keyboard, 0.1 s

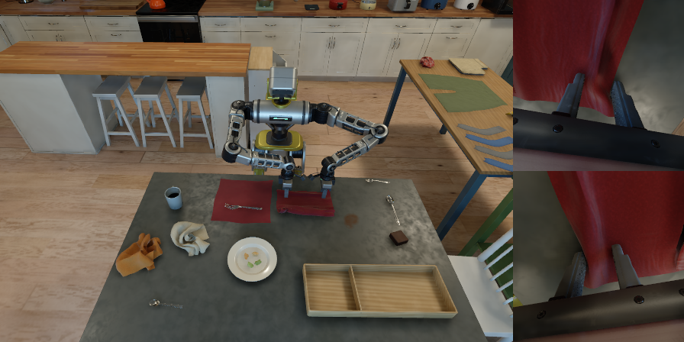R 150 1198 1123, 0 100 -1, -6 -1 -100, 35. L 351 1197 1116, 0 100 0, 6 0 100, 37. Base. Camera 1210, -1 68 73, 100 1 0

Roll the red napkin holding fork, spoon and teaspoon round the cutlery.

R> f1 s1 x3 L> s1 x3
